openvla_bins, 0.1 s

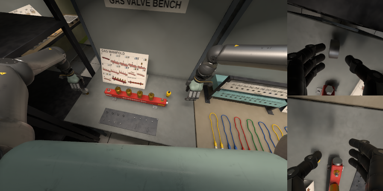R 313 -10 682, -1 55 84, -3 84 -55, 56, tips 0 -37 145, 23 36 147, 0 36 147, -23 36 147. L -515 -75 814, 0 53 85, 2 -85 53, 41, tips 0 30 145, 23 -28 147, 0 -28 147, -23 -28 147. Base. Head 2 57. Camera 747, 0 -54 -84

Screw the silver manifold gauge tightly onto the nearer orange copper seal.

128 128 128 128 128 128 113 128 128 128 128 128 128 128 128 128 128 128 128 128 133 134 128 129 129 82 128 128 128 128 128 128 128 128 128 128 128 128 128 128 128 128 128
